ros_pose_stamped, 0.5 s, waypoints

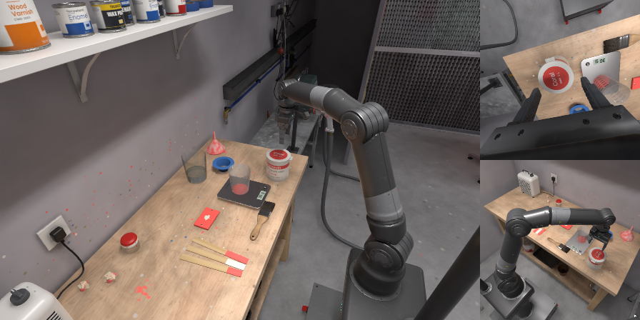R 507 -348 249, 0 -1 -100, 1 100 -1, 80. Camera 244 702 876, 35 -74 -58, -91 -40 -3
pose: {position: {x: 0.5067, y: -0.3480, z: 0.2493}, orientation: {x: 0.005, y: 1.000, z: -0.003, w: 0.002}}
gripper: {position: 0.0800}

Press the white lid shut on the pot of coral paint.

pose: {position: {x: 0.4974, y: -0.3404, z: 0.2689}, orientation: {x: 0.005, y: 1.000, z: -0.002, w: 0.000}}
gripper: {position: 0.1099}
